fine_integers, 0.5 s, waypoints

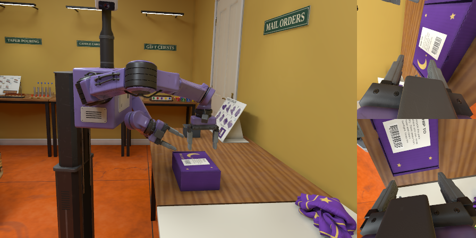R 492 -168 987, 2 1 -100, 98 21 2, 94. L 384 -67 970, 87 18 -46, -45 -10 -89, 56. Base. Camera 440 -1245 1306, -5 98 -19, 100 5 4
49165,-16759,98657,19684,24379,312,9363,38435,-6668,97047,-16829,13596,-8294,5592,0,0,0

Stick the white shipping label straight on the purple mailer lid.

50670,-19939,100951,19686,24355,197,9363,39347,3200,103718,-16732,13500,-8278,9389,2,0,-1
